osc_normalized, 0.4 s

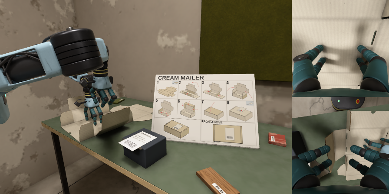R 435 -172 154, 1 10 -100, 0 100 10, 40, tips 19 -28 113, 19 28 113, -19 28 112, -19 -28 112. L 477 35 16, 0 0 -100, -1 100 0, 81, tips 18 49 131, 19 -48 131, -19 -47 131, -19 52 131. Base. Camera 90 -826 374, 66 71 -26, 73 -69 -4

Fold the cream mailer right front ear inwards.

[-0.453, 0.127, -0.215, -0.108, -0.006, -0.003, 0.29, 0.000, 0.000, 0.000, 0.000, 0.000, 0.000, 0.000, 0.000, 0.000, 0.000, 0.000, 0.000, -0.002, -0.001, 0.001, 0.000, 0.000, 0.000, -0.56, 0.000, 0.000, 0.000, 0.000, 0.000, 0.000, 0.000, 0.000, 0.000, 0.000, 0.000, 0.000, 0.000, 0.000, 0.000]
